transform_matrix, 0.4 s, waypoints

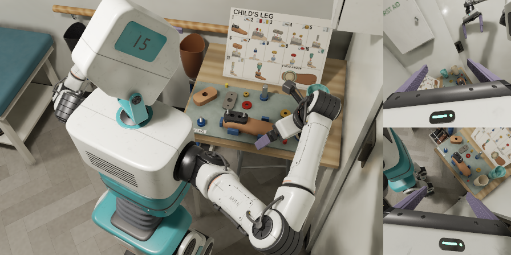R 253 -356 371, 20 37 -91, 85 -53 -3, 128. L 416 102 389, 20 -98 -7, -94 -17 -31, 128. Base. Camera -400 -527 1285, 49 35 -80, 51 -86 -7
right matrix: 0.489 0.849 0.200 0.253 0.764 -0.527 0.373 -0.356 0.422 -0.029 -0.906 0.371; gripper: 0.128
left matrix: -0.291 -0.935 0.201 0.416 -0.128 -0.170 -0.977 0.102 0.948 -0.310 -0.070 0.389; gripper: 0.128
base: 0.000 0.000 0.000

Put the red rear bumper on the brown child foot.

right matrix: 0.806 0.571 0.158 0.279 0.479 -0.785 0.392 -0.383 0.348 -0.240 -0.906 0.328
left matrix: -0.291 -0.935 0.203 0.416 -0.128 -0.172 -0.977 0.102 0.948 -0.310 -0.070 0.390
